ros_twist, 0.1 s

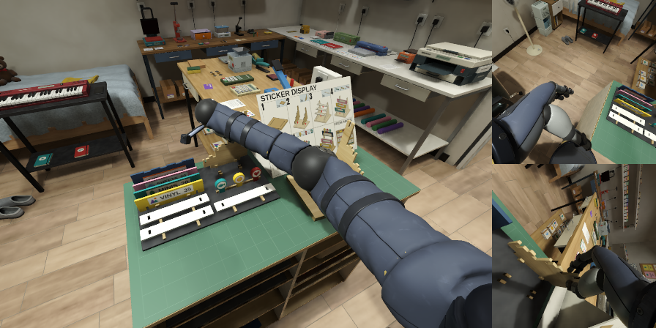R 765 -194 123, 5 -53 -84, 100 9 0, 12, tips 15 33 124, 24 60 125, 6 60 125, -10 41 66, -21 39 60. L 376 333 361, 24 -58 -77, -59 -72 36, 96, tips 15 12 123, 21 -106 124, 4 -106 125, -13 -107 122, -28 -104 102. Base. Head -20 41. Camera 129 -28 572, 71 -25 -66, -34 -94 0

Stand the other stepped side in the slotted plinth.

right_twist: {linear: {x: 0.000, y: 0.000, z: 0.000}, angular: {x: 0.00, y: 0.00, z: 0.00}}
right_gripper: {position: 0.005}
right_thumb: {thumb_x: 0.001, thumb_y: 0.016, thumb_z: 0.000}
right_index: {index_x: 0.001, index_y: -0.023, index_z: 0.001}
right_middle: {middle_x: 0.000, middle_y: -0.019, middle_z: 0.000}
right_ring: {ring_x: 0.000, ring_y: 0.000, ring_z: 0.000}
right_little: {little_x: 0.000, little_y: 0.000, little_z: 0.000}
left_twist: {linear: {x: 0.000, y: 0.000, z: 0.000}, angular: {x: 0.00, y: 0.00, z: 0.00}}
left_gripper: {position: 0.096}
left_thumb: {thumb_x: 0.000, thumb_y: 0.000, thumb_z: 0.000}
left_index: {index_x: 0.000, index_y: 0.000, index_z: 0.000}
left_middle: {middle_x: 0.000, middle_y: 0.000, middle_z: 0.000}
left_ring: {ring_x: 0.000, ring_y: 0.000, ring_z: 0.000}
left_little: {little_x: 0.000, little_y: 0.000, little_z: 0.000}
cmd_vel: {linear: {x: 0.000, y: 0.000}, angular: {z: 0.00}}
head: {pan: 0.00, tilt: 0.00}
